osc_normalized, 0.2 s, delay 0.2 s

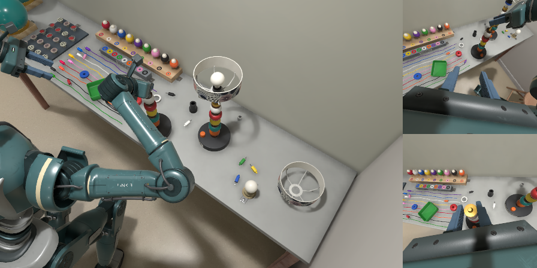R 420 -321 267, 71 -4 -71, -6 -100 0, 29. L 356 -30 327, 33 -63 -71, -89 -46 0, 47. Base. Camera -169 -676 1026, 51 14 -85, 26 -97 -1

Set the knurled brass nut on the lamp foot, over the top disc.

[0.001, 0.001, -0.051, 0.000, 0.000, 0.000, 0.57, 0.000, 0.000, 0.000, 0.000, 0.000, 0.000, 0.14, 0.000, 0.000, 0.000]
